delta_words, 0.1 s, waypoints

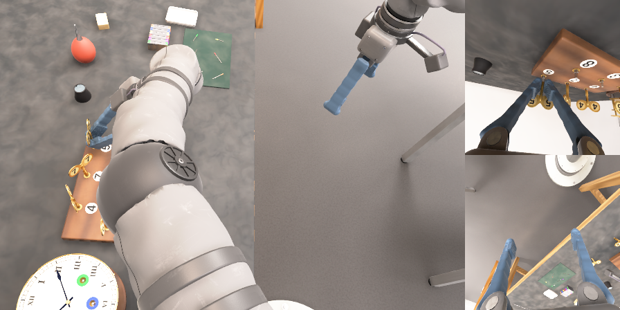R 307 512 447, 0 100 0, -67 0 -74, 124. L -210 653 372, -69 70 -18, 26 1 -96, 6. Camera 702, 11 87 47, 99 -13 0

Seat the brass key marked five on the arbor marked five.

R right 0 L right 1 down 3 ccw 6 close 6
